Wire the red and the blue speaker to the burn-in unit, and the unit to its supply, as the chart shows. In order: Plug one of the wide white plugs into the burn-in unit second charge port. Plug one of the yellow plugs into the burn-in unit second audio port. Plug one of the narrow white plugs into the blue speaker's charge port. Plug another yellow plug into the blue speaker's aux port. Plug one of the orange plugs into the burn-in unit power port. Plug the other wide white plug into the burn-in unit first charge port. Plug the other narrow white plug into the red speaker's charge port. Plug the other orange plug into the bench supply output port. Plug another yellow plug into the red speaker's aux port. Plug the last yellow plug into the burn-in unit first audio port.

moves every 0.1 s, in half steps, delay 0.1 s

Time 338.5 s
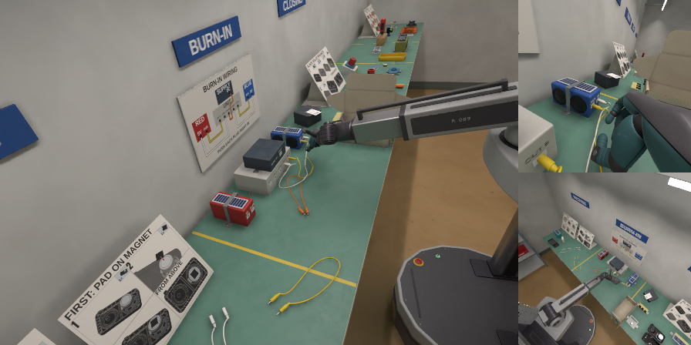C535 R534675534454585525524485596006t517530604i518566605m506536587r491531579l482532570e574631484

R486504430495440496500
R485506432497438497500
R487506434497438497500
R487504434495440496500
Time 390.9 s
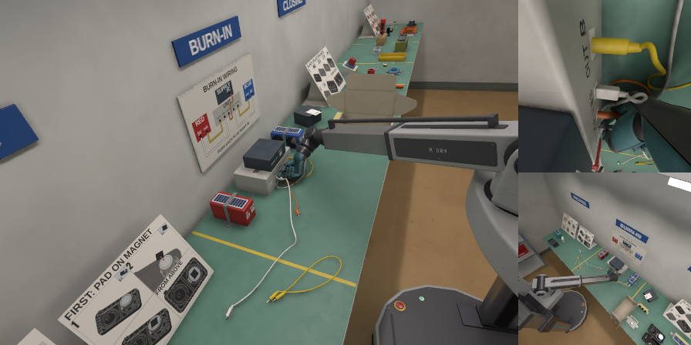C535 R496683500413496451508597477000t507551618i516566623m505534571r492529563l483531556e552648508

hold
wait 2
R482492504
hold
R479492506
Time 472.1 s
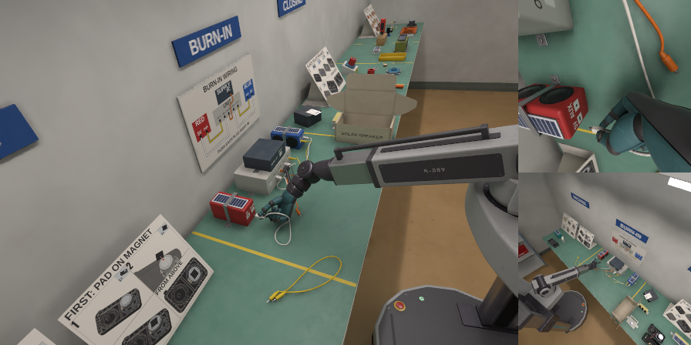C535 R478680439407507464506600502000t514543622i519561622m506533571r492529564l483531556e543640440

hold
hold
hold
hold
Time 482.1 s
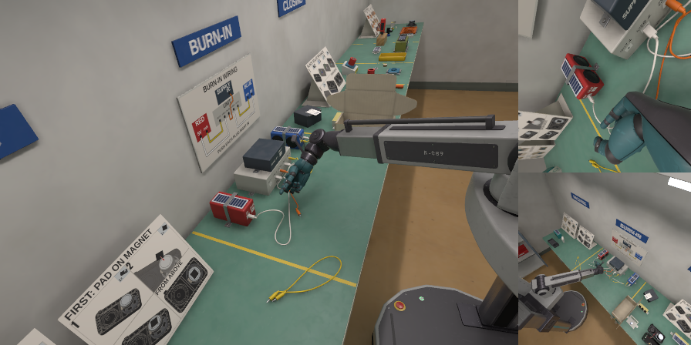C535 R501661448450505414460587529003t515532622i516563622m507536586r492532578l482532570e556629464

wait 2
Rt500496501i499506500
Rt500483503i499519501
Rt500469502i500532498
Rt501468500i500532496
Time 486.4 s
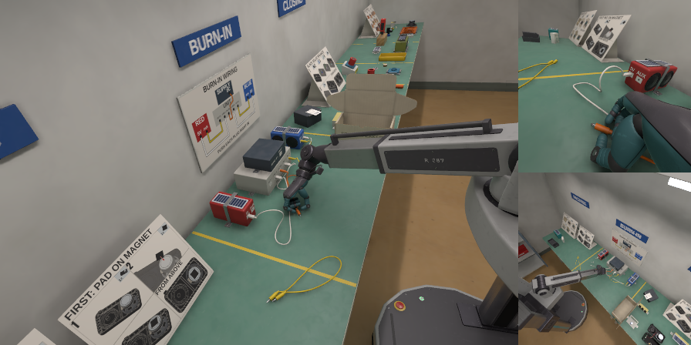C535 R513696452513588454404500471007t518530604i518565605m507537586r491532578l481532571e547645469

hold
R498502499
R498504499
hold
Rr501500499
R500506500t500503500i501497500
Rt500505500i501496499
hold
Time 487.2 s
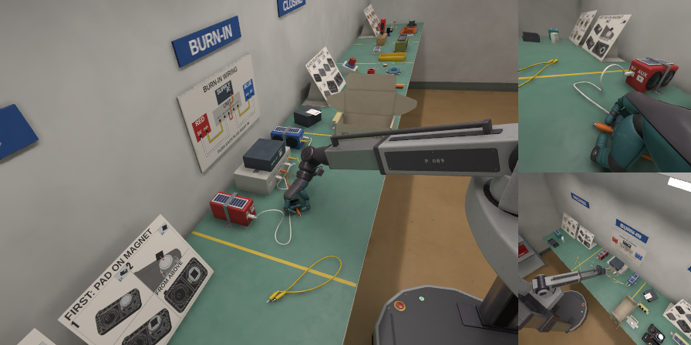C535 R513696452513588454404499471005t518530604i518564605m507537586r492532578l481532571e547645469

Ri500496499
Ri500496500
R497504501t499502501i500496500
Rt499503500i501496499
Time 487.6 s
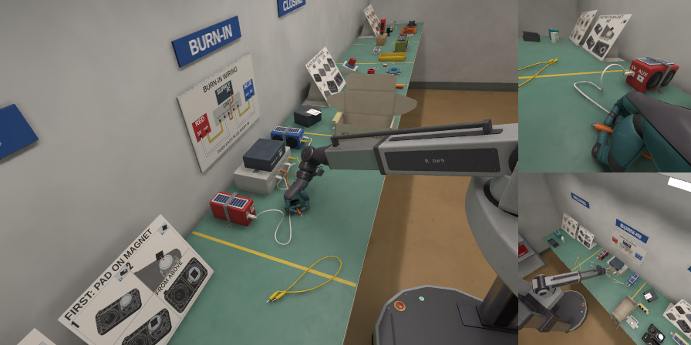C535 R513696452513588455404499471000t519534604i519559604m507537586r492532578l481532571e547645469

Rt499504500i500499500
Rt499502499i500498499l501500500
R498506499t500504498i501495497m500498497r500499497l501500498
Rt500507496i502491495m500498496r500499496l502499496
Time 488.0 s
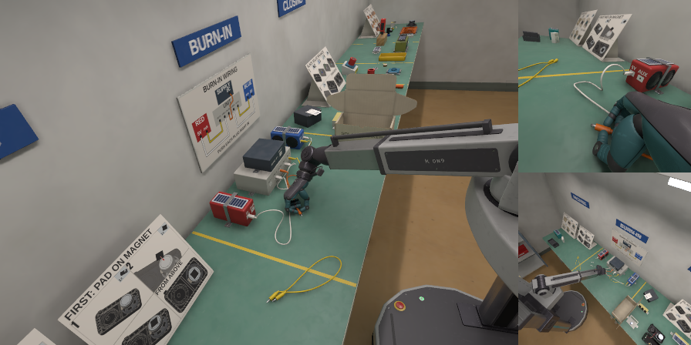C535 R513697452513588455404499471000t519536603i519557604m507536586r492532578l482532570e547645469

Rt500508496i502491495m500498496r500499496
Rm500498496r500499496l502499496
Rt500508496m500498496r500499496l502499496
Ri501492495m500499496r500499496l501499496
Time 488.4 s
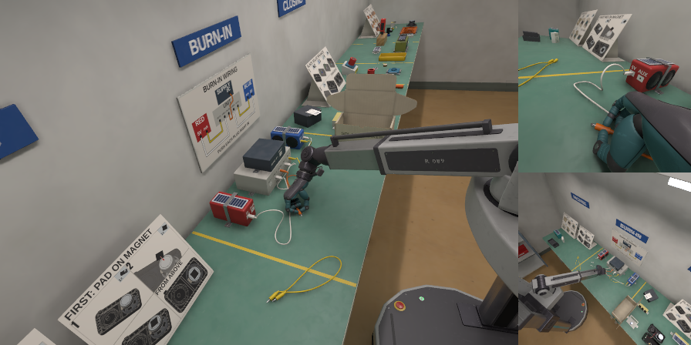C535 R513697452513588455404499471000t519537604i520556603m507534580r492531574l484531565e547645469

Rm500499496r500499496l501499496
Rt499508496m500499496r500499496l501500497
R498500499t500509495i501490494m500499496r500499496l501500497
R498492499t500510495m500499496r500499496l500500498
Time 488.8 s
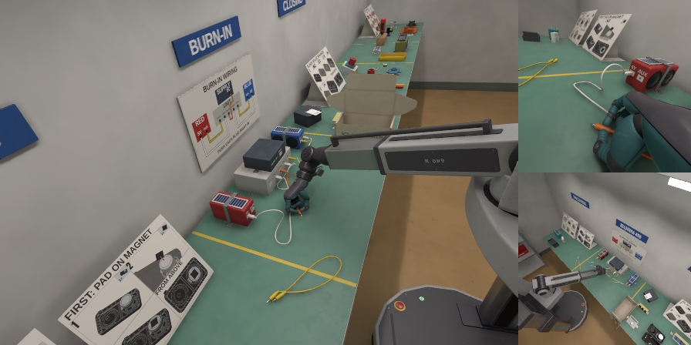C535 R513696452514588455404500471000t519537604i520556603m507532575r492530570l484530560e547645469

R498486499498502499500t500510494m500500496r500499496l500500498
R495484496498504499500t500507496i502493496m500500497r500499496
R492488493500510500500t500505497i501495497m500500497r500500496l500501499
R487494489500516500500
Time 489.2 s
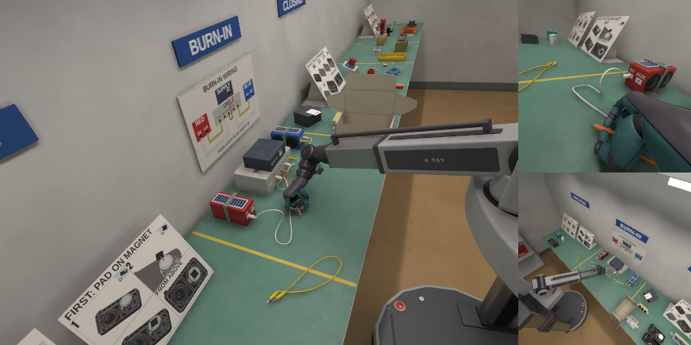C535 R512694451513588454404500473000t518537605i520556603m507532572r492529567l484530558e547643468

R482498485500522500500
R479500482500526500500m500501501r500500498
R477498481500528500500i501494497
R477498481500528500500
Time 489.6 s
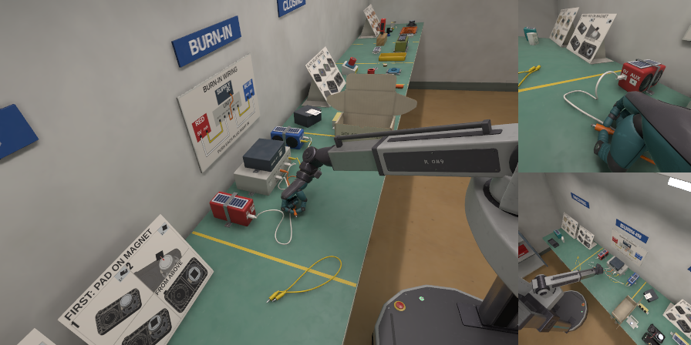C535 R508693448505588452401500490000t518537605i519556603m507532571r492529565l483531557e549642462

R481500483500524500500t500506496m500500499
R486502487500520500500t500507496i501493496r500500498
R489506490500514500500t500506496
R494512494t500505497i501494497
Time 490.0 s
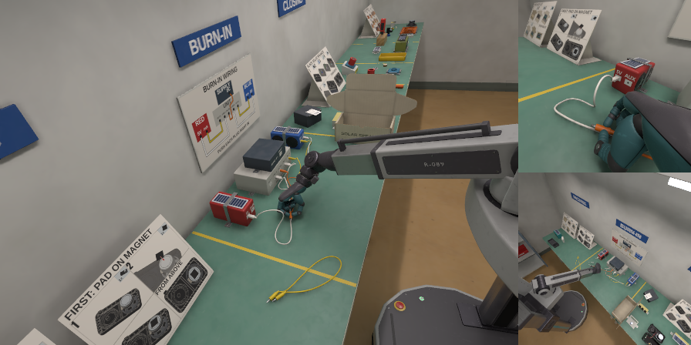C535 R504693444497588452400500506000t517537605i519556604m507533570r492529565l483531557e550641455

R496512499m500500501
hold
R500502500t501505497
hold
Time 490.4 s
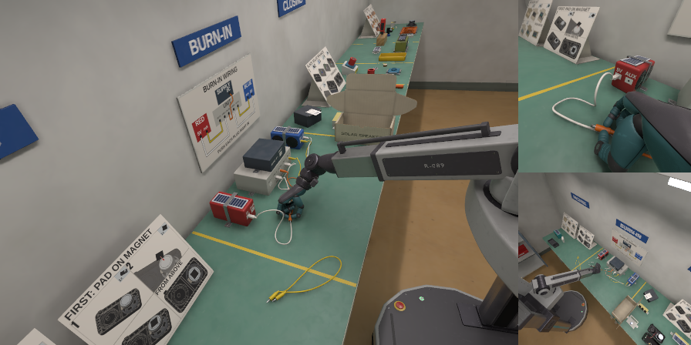C535 R503695444496588452400500508000t517537605i519556604m507533571r492529565l483531557e550643453

hold
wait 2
R502502501t500504498i501496498r499500499
Rt500501499i500499499r500500499
Rt500499500i500501500r501500500l501500500
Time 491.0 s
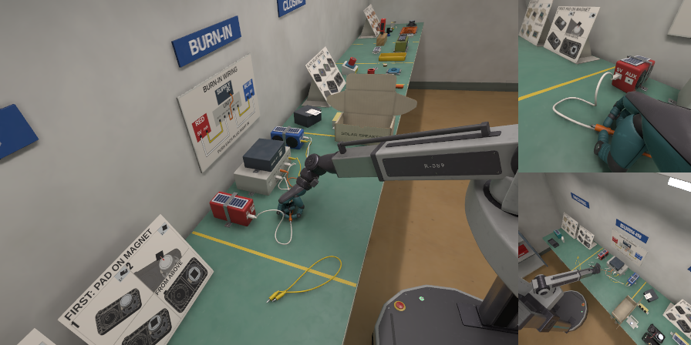C535 R504695444496588452400500508000t518537605i519556604m507533571r492529565l483531557e550643453

Rr501500500l501500500
Rt500499500l500500501
Rt500499500i500501500r499500500l499500500
Rt500496501i499503500
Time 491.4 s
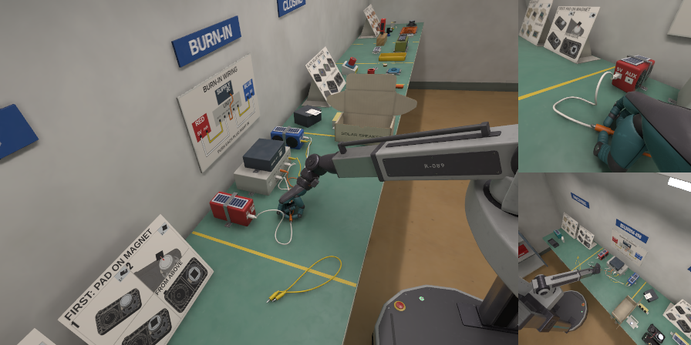C535 R504695444496588452400500508000t518535605i519558604m507533571r493529565l483531557e550643453

Rt500494501i499506501m500501503r499500503l500500502
Rt500496500m500502506r499501507l500501505
Rt500500498i500502500m500502507r499501505l500501510
Rt500502498m500500509l500500506
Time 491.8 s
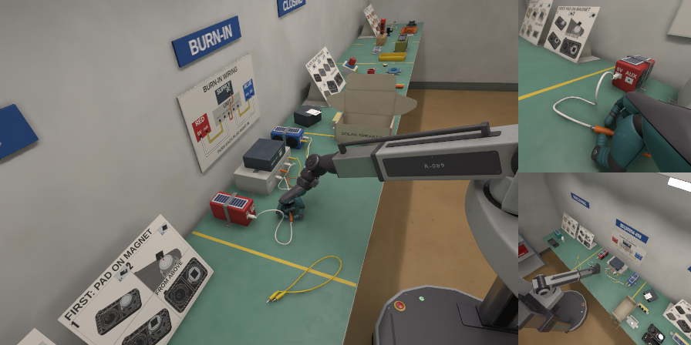C535 R504695444496588452400500508003t518530606i518563605m507533574r492529568l483531559e550643453

R500504500t500502499m499500507r500501503l500500504
R500508500m499501505r500501503l500501502
Rm499503504r500501503l500501502
R497504501m500501503r500501503l500501502
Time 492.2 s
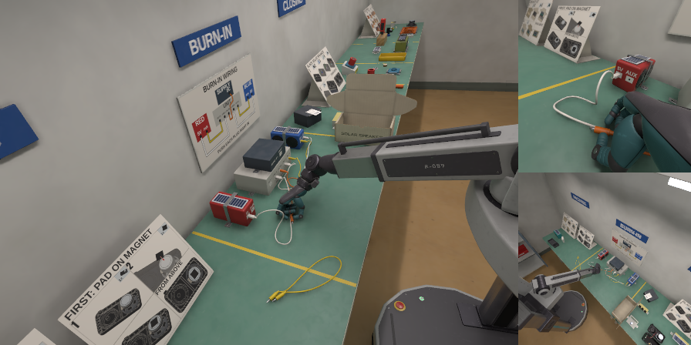C535 R504696444496588452400500508002t518532604i518563605m506534583r492530573l482531565e550644453

Rm500501503r500501503l500501502
Rl500501504
Rm500501502r500500502
Rl500500503
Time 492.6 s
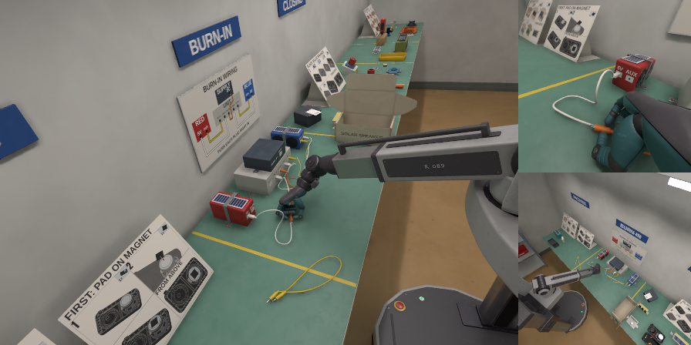C535 R504696444496588452400500508002t518532604i518563605m506536586r492532577l482532569e550644453

Rl500500501
Rm500501501
hold
R500500500t499504500i500496500
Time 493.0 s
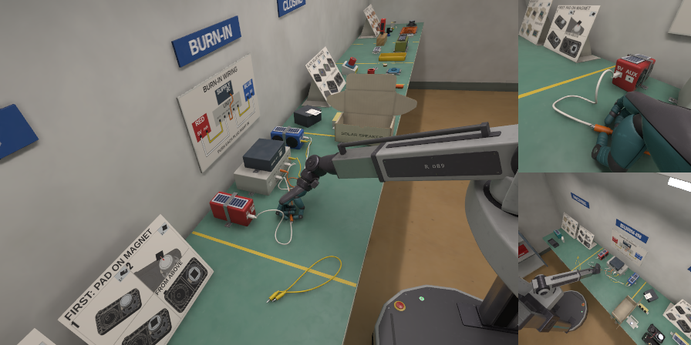C535 R504696444496588452400500508003t518532604i518563605m506536587r492531579l482532570e550644453

Rt499505500i500495499
R500502500t500505500m500499500
R500502500t500498500i501495499
Rt500498500i500499500
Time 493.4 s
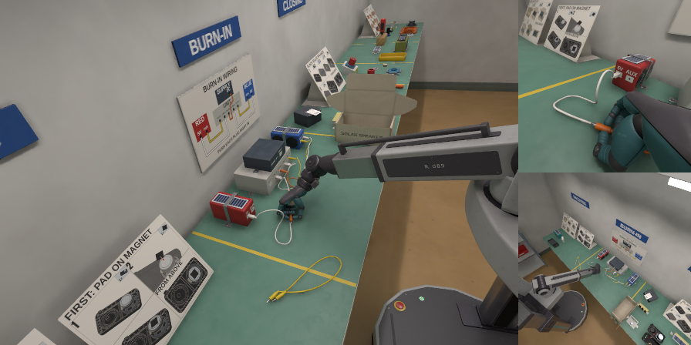C535 R504696444496588452400500508000t517535604i519559604m506537587r492531579l482532570e550644453

Rt501502498i501497498m500500498r500500498l501500499
Rt501508496i501494496m500498496r500499496l501499496
Rt501510495i502492495m500498496l502499496
Rt500506497i501494497m500498496r500499496l502499496
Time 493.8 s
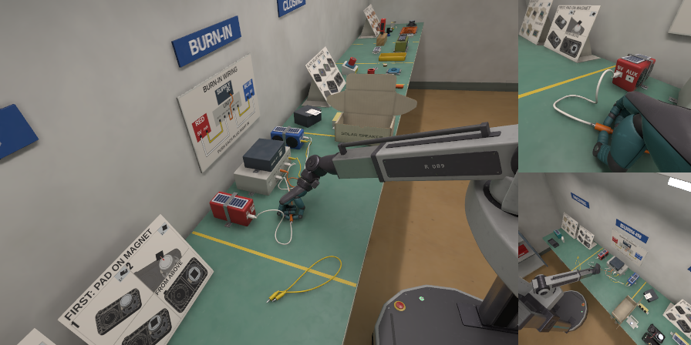C535 R504696444496588452400500508000t518536603i519557603m506535584r492531576l482532568e551644453

R499502502t500505498i501495498m500498496r500499496l501499496
R499504502t500504498i500496498m500499496r500499496l501499496
R498506499t500504498i500495497m500499496r500499496l501499496
R498508499t500505498i501494497m500499496r500499496l501500496
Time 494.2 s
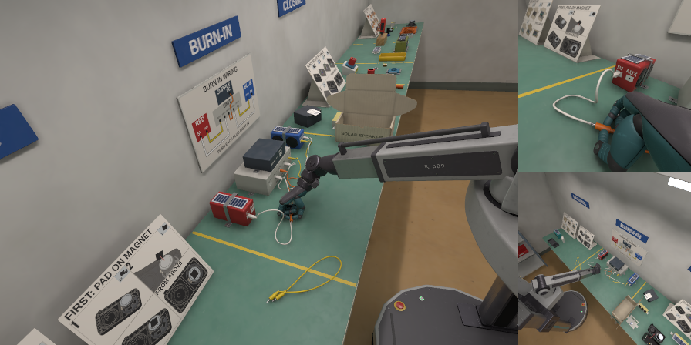C535 R504697444496588452400500508000t518537604i519557604m506533580r492530572l483531563e551644453

Rt500506497i501493496m500499496r500499496
Rt500507497i502492495m500499496r500499496l500500498
Rt500508496i502491494m500499496r500499496l500500498
Ri502490494m500500497r500500496
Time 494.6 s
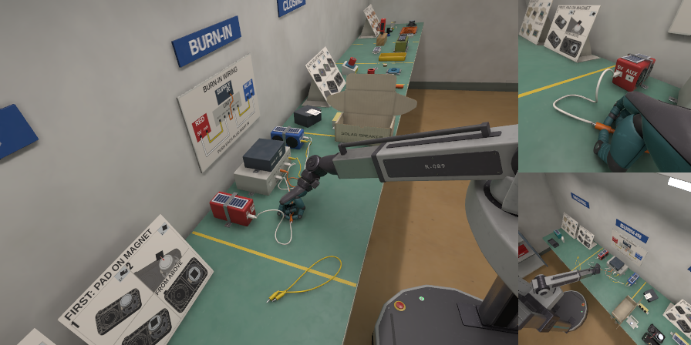C535 R504697444496588452400500508000t518537603i519558604m507532574r492528568l484530558e551644454

R496508499t500509496m500500497l500501499
R498504499t500511495i502488493r500500497
R499496502t501511494m500501498r500500497
R499488502
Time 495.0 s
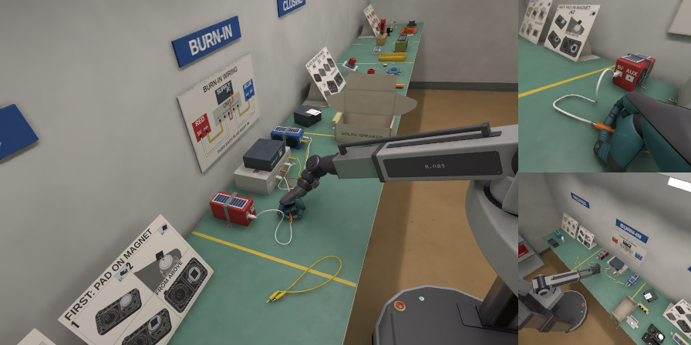C535 R504697444497588452400500508000t518537603i519557603m507532571r492528565l483531557e550644453

R500480500t501510494i502489493
R498476499t500506497i501493496
R498474499t500505497i501494496
R500480500
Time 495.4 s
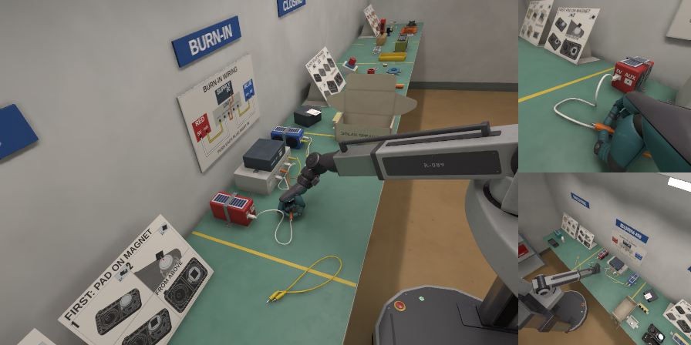C535 R504692444496588452400500508000t518537604i519557604m507533570r492528564l483531556e551640453

hold
Ri501493496
R497500501
hold
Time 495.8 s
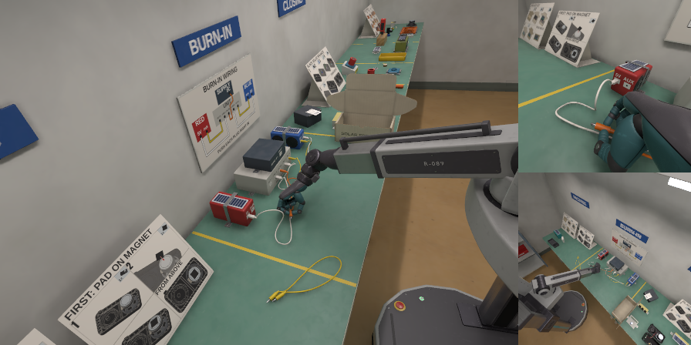C535 R504690444496588452400500508000t518537604i519557604m507533570r492528564l483531556e551639453

R498494499t501507496i502491495
R499486502t501508496
R501478504
R501470509
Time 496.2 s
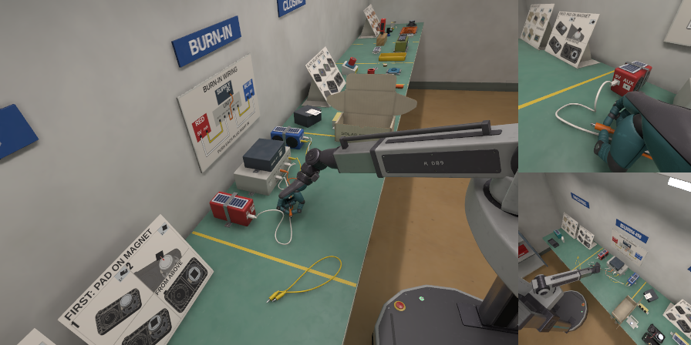C535 R504689444496588452400500508000t518537604i520557604m507533570r492528564l483531556e551638453

R504458518500510500500
R508446532497524501500
R514446547495540502500
R518452559495552502500t501510494i501490493
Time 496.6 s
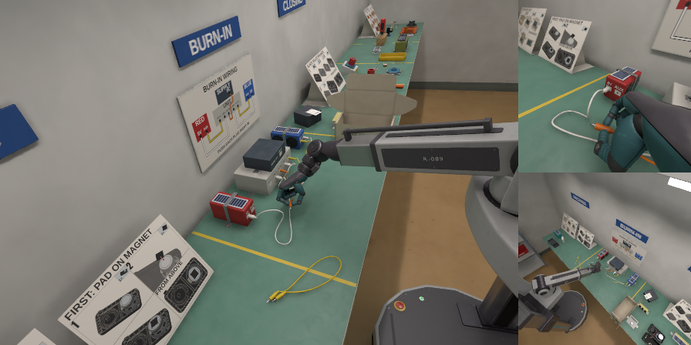C535 R506678449490587452402500520000t518537604i520557604m507533570r492528564l483531556e557628454

R518460563495560502500t501512493i501488492
R518468563495562502500t501513492i501487491
R519476562495562502500t502515490i500486490
R520482560496562501500t503517489i501485489
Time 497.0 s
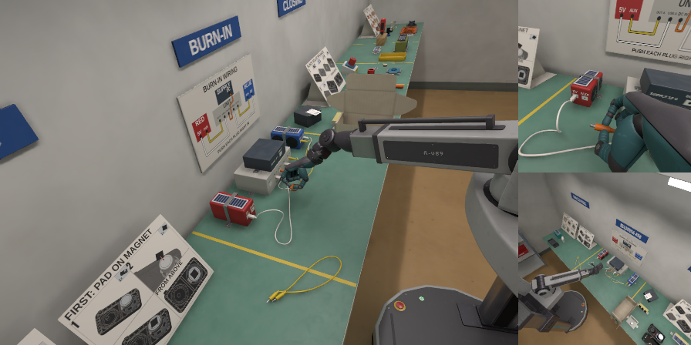C535 R509670463468585458420500560000t517537604i521556603m507533570r492528564l483531556e566622452

R518486559496562501500t504518488
R516488558495562502500
R514490558495564502500i503485489
R512492557496564501500
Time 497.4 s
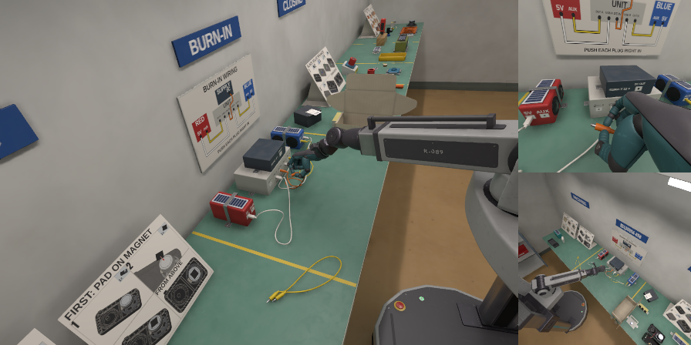C535 R513666476451583472455503589000t517537604i520556603m507533570r492528564l483531556e569620448

R512494559497562501500
R511496561496562501500
R507498566496562501500
R505498572496564501500
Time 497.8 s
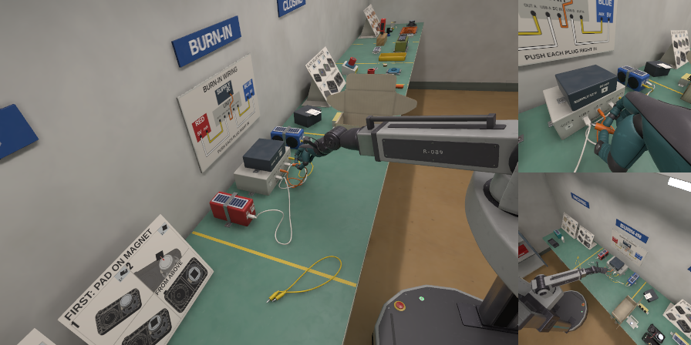C535 R516665490442581494499507600000t517537604i519556603m507533570r492528564l483531556e564618448

R500502574497560501500
R492508571498552499500
R484512558498538499500
R479516542498520499500
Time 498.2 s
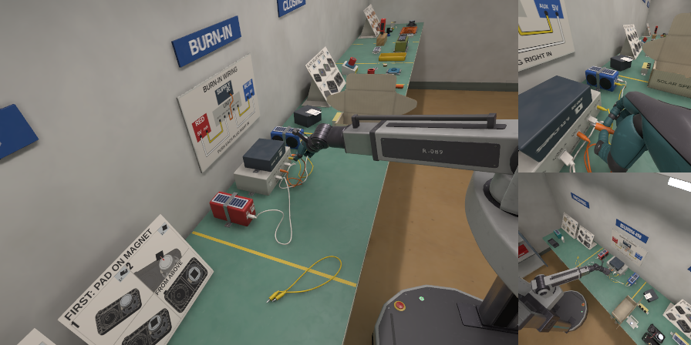C535 R515665506443581515538510592000t518537604i519556603m507533570r492528564l483531556e552619455

R483514524501508498500t503516489i503487491
R490506509t502511493i502491495m500500499
R497502501t502509494i501493496
Ri501493496
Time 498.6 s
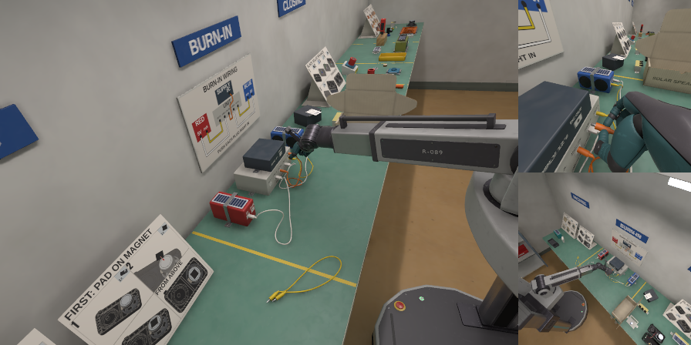C535 R513667510444581518543510590000t518537604i520556604m507533570r492528564l483531556e549621458

hold
hold
R494502504
R487506508497500497500
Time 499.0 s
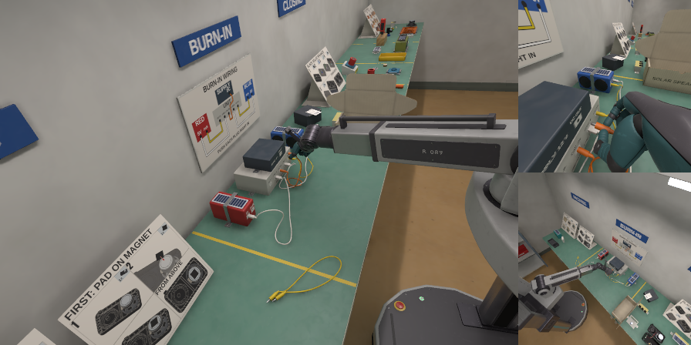C535 R513667510444581518543510590000t519537604i519557604m507532570r492528564l483531556e549621458

R483510511496500494500
R481510512498500493500
R487508508499500496500
R494504504499500497500
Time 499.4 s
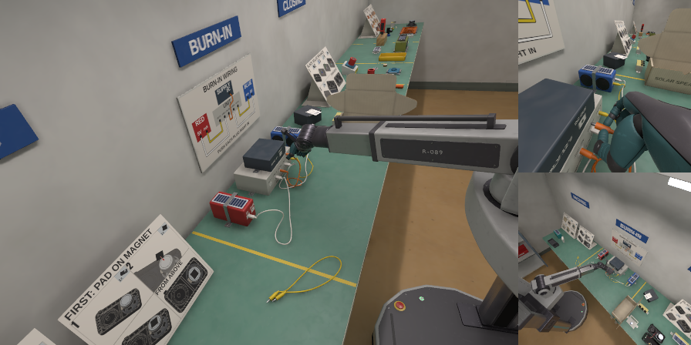C535 R510669512447583517544510589000t519537604i519557604m507532570r492528564l483531556e544622461

R497500501
hold
hold
R498500499499500497500
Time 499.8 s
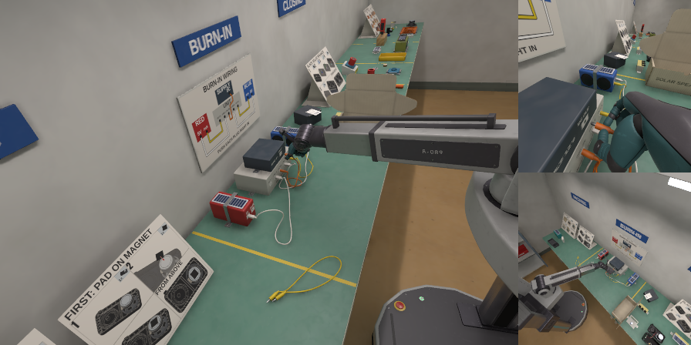C535 R509670513448584516544510589000t519537604i519557604m507532570r492528564l483531556e544621461

R496496501495502490500
R491492501490502480500i502491495
R489494502493502485500
R489498502
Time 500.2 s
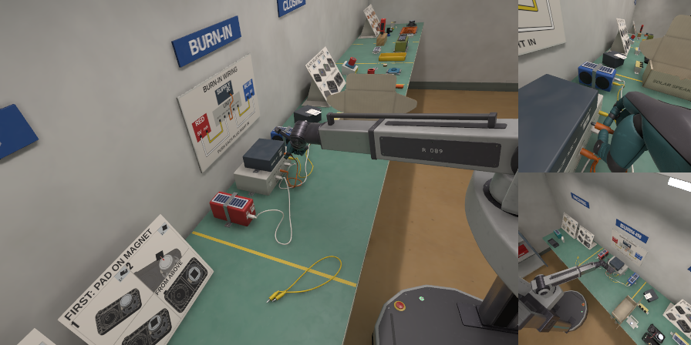C535 R508669513456589513546510588000t519537604i520557604m507532570r492528564l483531556e538618463

R492500504
R495500502
R495500502
R493500502
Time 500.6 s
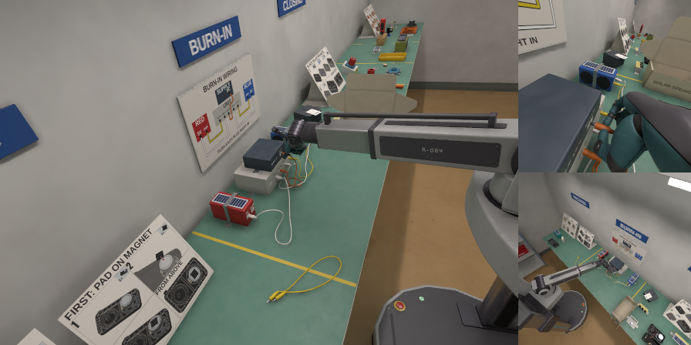C535 R507669513457589513546510588000t519537604i520557604m507532570r492528564l483531556e537618464

R495500502
hold
Rt500511494i501489493
Rt501513492i502487491
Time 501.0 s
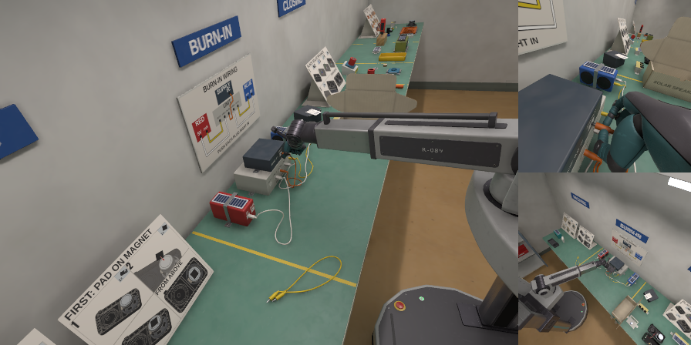C535 R507669513457589513546510588000t518537604i521557604m507532570r492528564l483531556e537618464

Rt502516489i502484488m500500501
R494500500496506501500t503521485i503481484
R491500501494514500500t502517489i503484489m501500500
R488500504491518501500t502513492i502489493m500500499r500500498l500500499
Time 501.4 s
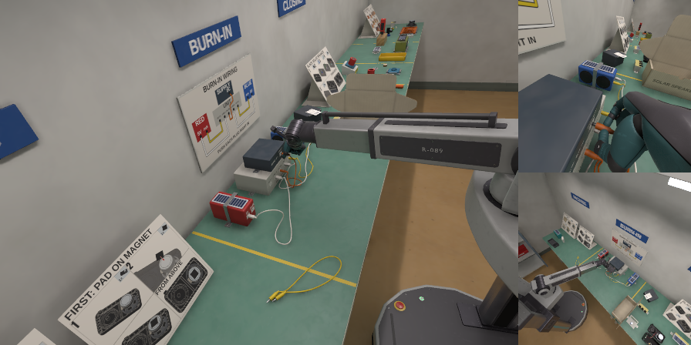C535 R507669513457589513549512586000t518537604i519556603m507532570r492528564l483531556e536618465

R488502504489520502500t503515490i503487491l501500500
R490502505493514502500t504517488i503485489
Rt504519486i503483487
Rt505521484i504481485r499501499
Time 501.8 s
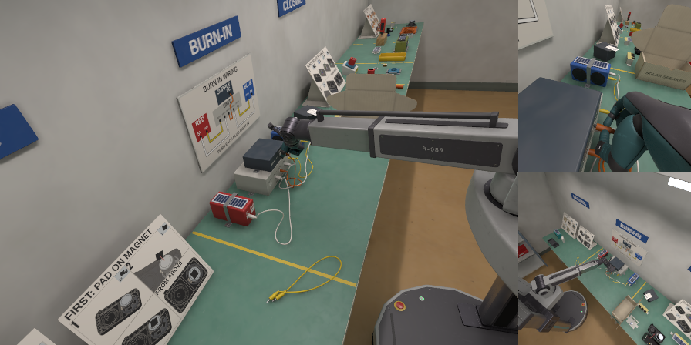C535 R506668514457589513558517579000t516537604i519556603m507532569r492528563l484531555e532617467

Rt506523482i505480484l500500501
hold
hold
R490504503t506524481i504481486m500500501
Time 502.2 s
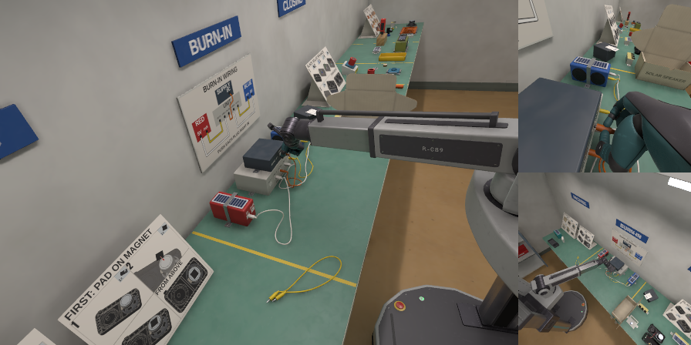C535 R506668514457589513558517579000t516538604i520555602m507532569r492529564l483531556e532617467

R487504506
R485504507
R485504507
R485504506
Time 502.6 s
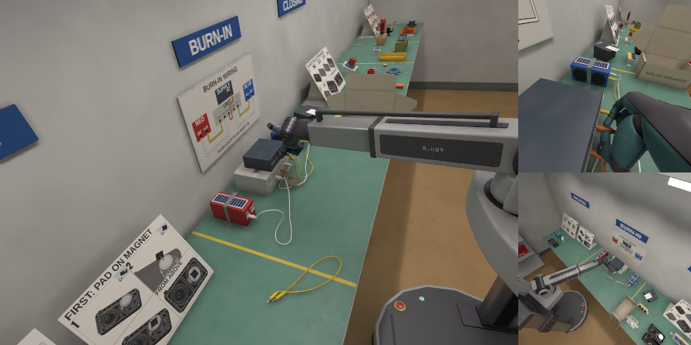C535 R505668514457589513559517579000t515538604i520555602m507532570r492529564l483531556e531617467

hold
hold
R494502500t508523480
R498502499
R501502498
